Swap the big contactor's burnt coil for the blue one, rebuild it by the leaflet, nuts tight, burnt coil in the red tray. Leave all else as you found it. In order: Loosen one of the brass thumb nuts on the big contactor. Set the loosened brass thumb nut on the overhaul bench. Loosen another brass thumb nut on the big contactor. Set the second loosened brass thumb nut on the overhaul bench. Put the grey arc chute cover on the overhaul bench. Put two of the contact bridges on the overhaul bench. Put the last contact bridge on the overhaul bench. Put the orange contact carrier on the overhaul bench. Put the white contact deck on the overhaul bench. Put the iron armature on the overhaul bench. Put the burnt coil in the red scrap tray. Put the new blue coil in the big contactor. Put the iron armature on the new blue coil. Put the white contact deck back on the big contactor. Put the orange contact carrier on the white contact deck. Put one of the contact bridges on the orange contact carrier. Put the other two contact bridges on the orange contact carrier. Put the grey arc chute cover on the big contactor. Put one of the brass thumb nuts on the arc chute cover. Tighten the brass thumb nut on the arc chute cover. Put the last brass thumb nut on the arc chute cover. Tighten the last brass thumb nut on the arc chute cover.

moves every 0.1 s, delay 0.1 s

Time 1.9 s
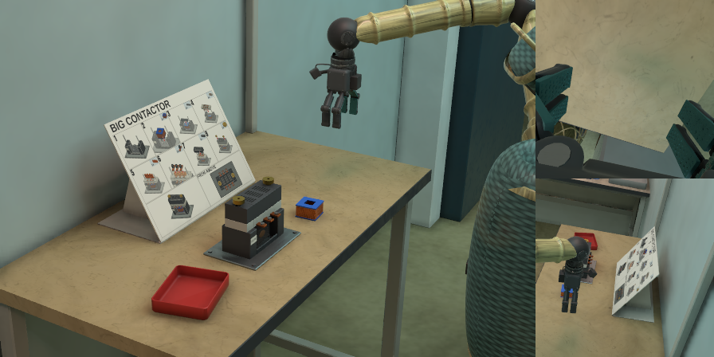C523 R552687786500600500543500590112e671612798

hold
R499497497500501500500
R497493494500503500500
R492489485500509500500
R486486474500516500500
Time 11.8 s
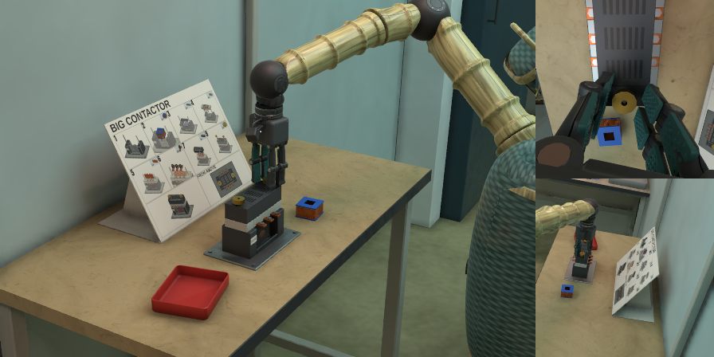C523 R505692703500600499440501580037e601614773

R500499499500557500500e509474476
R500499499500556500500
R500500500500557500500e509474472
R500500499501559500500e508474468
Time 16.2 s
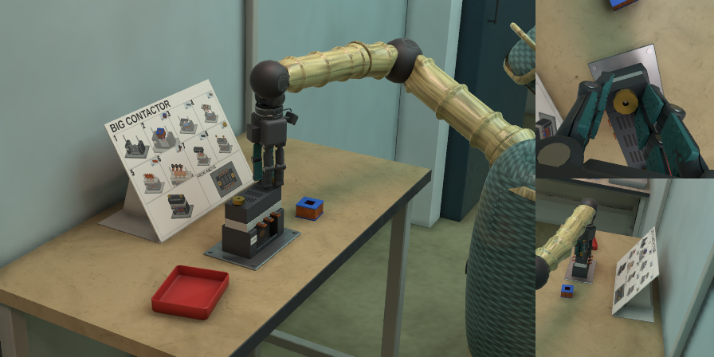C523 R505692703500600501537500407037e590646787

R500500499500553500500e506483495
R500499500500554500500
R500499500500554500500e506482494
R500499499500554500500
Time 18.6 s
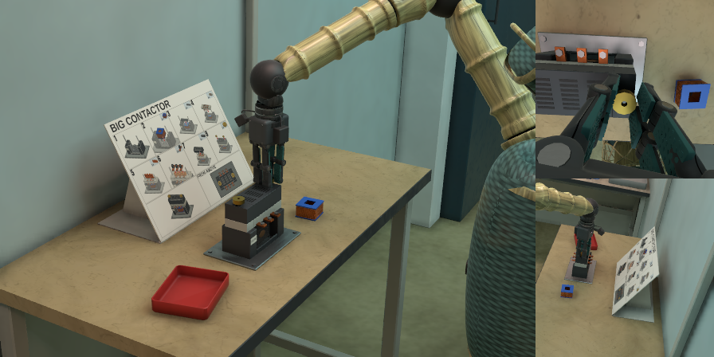C523 R505692703500600500569500572022e608594752

R500500500500490500500e499506509
R500500500500467500500
R500500500500449500500e492524531
R500500500500443500500
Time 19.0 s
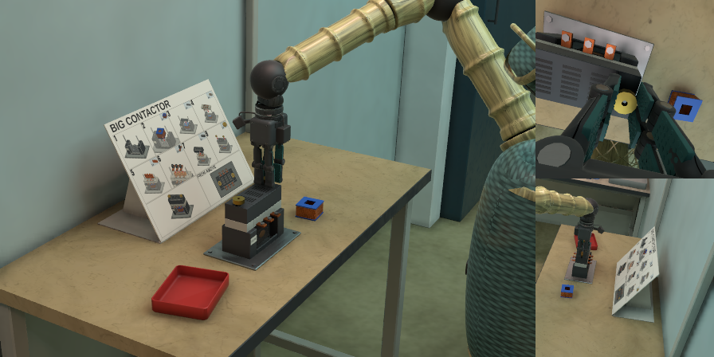C523 R505692703500600500543500590022e607597756

R500500500499443500500e491528530
R500500500499443500500e491530529
R500500500499443500500
R500500500499443500500e491528522
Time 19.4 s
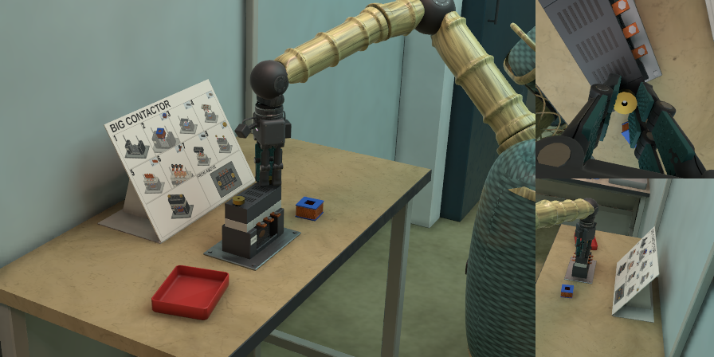C523 R505692703500600500450500587022e602611771

R500500500500443500500
R500500500499444500500e491527519
R500500500499445500500
R500500500499445500500e491525515
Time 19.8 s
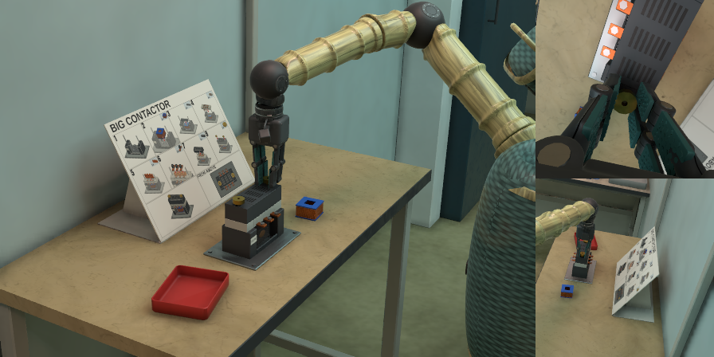C523 R505692703500600500405500531022e599620777

R500500500500446500500
R500500500500446500500e492523511
R500500500500445500500
R500500500500446500500e492522509
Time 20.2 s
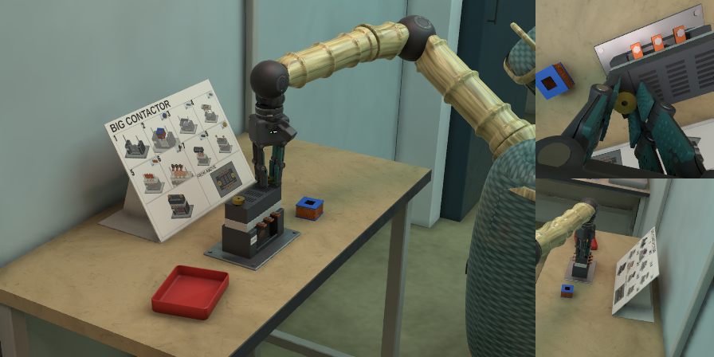C523 R505692703500600500418500443022e595632783

R500500500500446500500
R500500500500446499500e492521507
R500500500500445499500
R500499500499445500500e493519505
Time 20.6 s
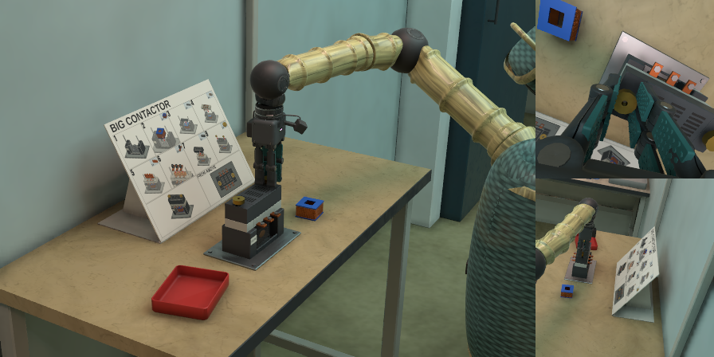C523 R505692703500600501475501403022e592638786

R500499500499446500500e493520505
R500499500500448500500
R500499500500464500500e496512503
R500499500500485500500
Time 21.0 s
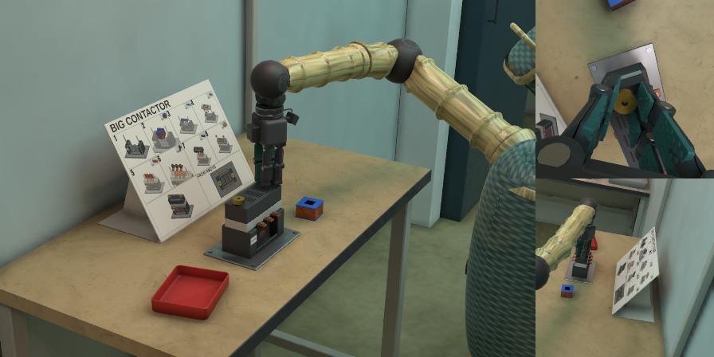C523 R505692703500600501553500415022e589647788

hold
hold
R500500500500500500515
hold
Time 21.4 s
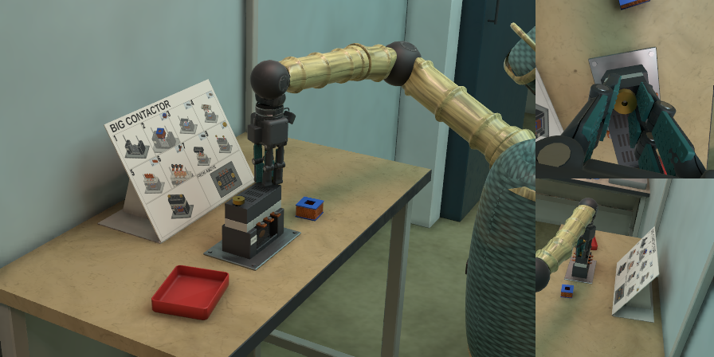C523 R505692703500600500555500417022e589648788

hold
R500499499
R500499499500507500500
R500500500500526500500
